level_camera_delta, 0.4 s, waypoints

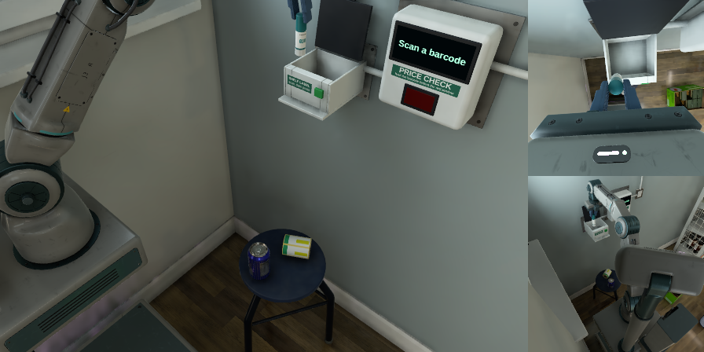R 75 368 950, 17 97 19, 74 0 -68, 24. Camera 1563, -2 67 74, 100 2 0

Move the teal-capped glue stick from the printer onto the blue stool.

R449518420500499500495
